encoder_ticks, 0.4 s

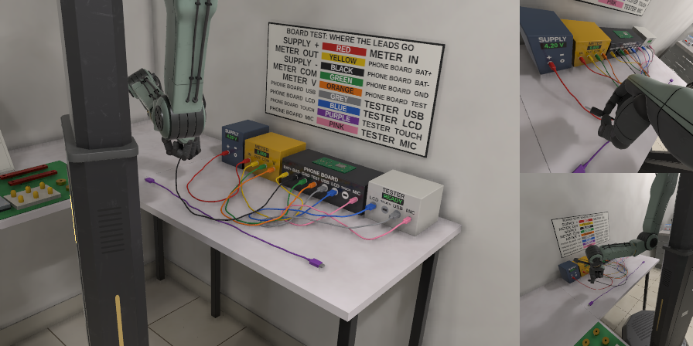R joints -95 9 88 -30 -108 127, 154 439 86, 0 22 -98, 81 -57 -13, 0, tips 22 43 129, 25 62 131, 8 53 81, -13 50 72. Torso joints 801. Base. Camera -195 -1003 643, 36 85 -38, 93 -38 3
971,2151,3048,1712,820,3498,0,22,43,129,25,62,131,8,53,81,-13,50,72,801,0,0,2048

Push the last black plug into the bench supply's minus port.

1081,2242,2911,1748,843,3666,0,23,48,128,26,58,129,8,53,81,-13,49,72,801,0,0,2048
